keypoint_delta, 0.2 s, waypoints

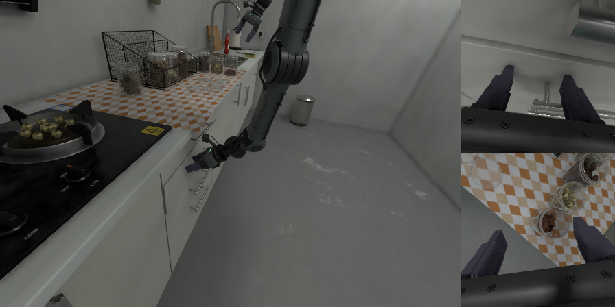R 77 73 1390, -47 88 2, -59 -33 74, 94. L -109 516 696, -79 58 19, 23 0 97, 66. Base. Camera 584, 5 54 84, 100 -10 0

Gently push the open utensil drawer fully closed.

R500500500 L491499502 B500500500
